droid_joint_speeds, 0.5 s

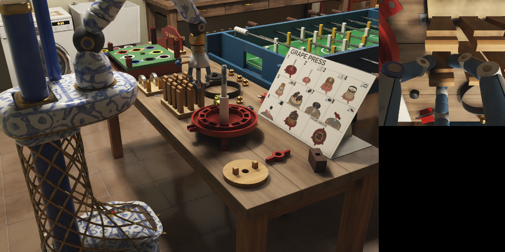R joints 21 33 12 116 -12 32 -57, 467 -78 118, 1 0 -100, 54 84 0, 21, tips 0 -18 147, 16 8 147, -17 10 149. Torso joints 582. Base. Camera -286 -1427 707, 41 80 -45, 88 -48 -4

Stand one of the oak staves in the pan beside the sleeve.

[0.05, -0.15, 0.05, -0.02, 0.05, 0.17, -0.05, 0.97, 0.000, 0.003, -0.002, -0.005, 0.001, -0.001, 0.000, 0.000, 0.000, 0.000, 0.000, 0.000, 0.000]
